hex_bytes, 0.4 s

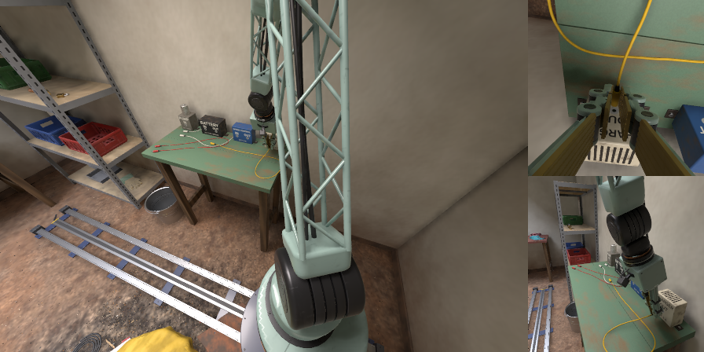R 35 568 826, 13 92 37, -93 -1 36, 11. Base. Camera 628, 0 70 71, 100 0 0

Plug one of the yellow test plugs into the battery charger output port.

78D803828800800800F75800800800
